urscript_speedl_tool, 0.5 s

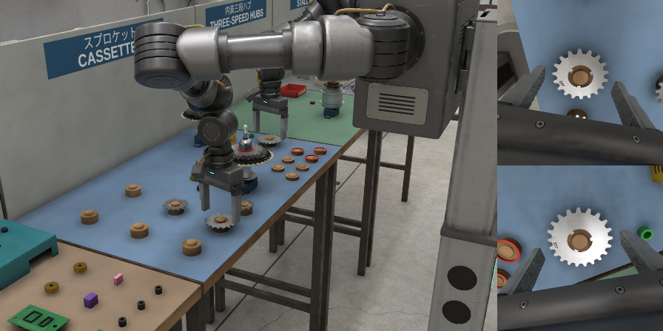R 67 602 1757, 0 100 0, -75 0 67, 101. L -69 602 1183, 0 100 0, -74 0 67, 89. Base. Camera 648, 0 38 93, 100 0 0

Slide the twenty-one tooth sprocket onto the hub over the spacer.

speedl(in_tool([0.002, 0.000, 0.015, 0.00, 0.00, -0.27]), a=5) # right
rq_move(20) # right
speedl(in_tool([0.000, 0.000, 0.000, 0.00, 0.00, 0.00]), a=5) # left
rq_move(49) # left
set_base([0.000, 0.000, 0.000])
